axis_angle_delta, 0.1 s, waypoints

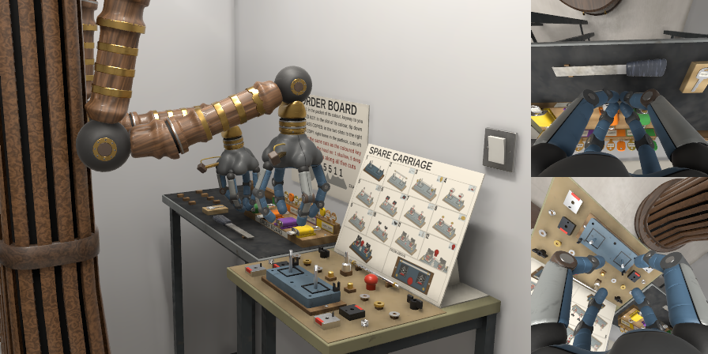R 373 -304 184, 0 0 -100, 10 100 0, 78, tips 0 -49 179, 49 0 179, 0 48 179, -48 0 179. L 493 183 66, 16 0 -99, -67 73 -11, 9, tips 0 14 179, 14 0 179, 0 -14 179, -14 -1 179. Base. Camera -354 -1538 598, 46 86 -23, 88 -47 0

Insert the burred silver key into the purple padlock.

right position: 0.0 0.1 0.0; rotation: -0.95 0.30 0.02 0.1; gripper: 7.8; thumb: 0.0 0.0 0.0; index: 0.0 0.0 0.0; middle: 0.0 0.0 0.0; ring: 0.0 0.0 0.0
left position: -1.1 8.5 1.0; rotation: -0.02 0.74 -0.67 5.6; gripper: 3.8; thumb: 0.0 1.5 0.0; index: 1.5 0.0 0.0; middle: 0.0 -1.5 0.0; ring: -1.5 0.0 0.0
base: 0.0 0.0 0.0
